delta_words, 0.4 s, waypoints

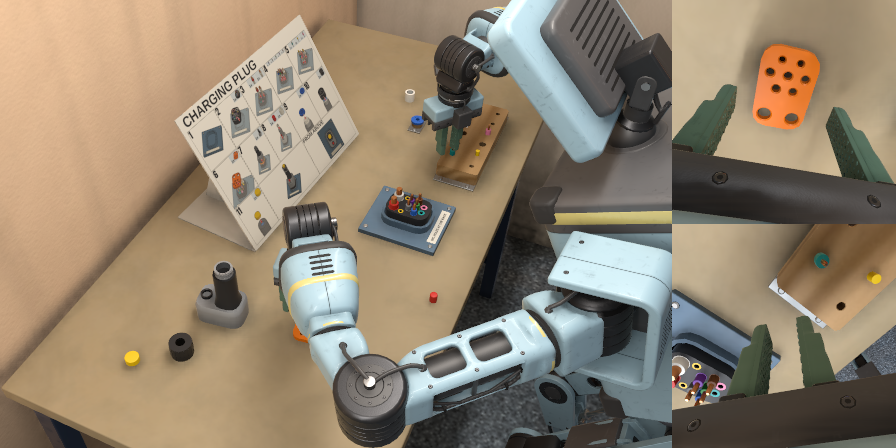R 230 990 1200, 0 100 1, 89 -1 46, 22. L -43 1046 821, 0 100 1, -96 0 26, 76. Base. Camera 1091, 0 71 70, 100 0 0

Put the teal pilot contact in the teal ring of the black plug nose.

R right 24 down 10 away 46 ccw 35 L right 0
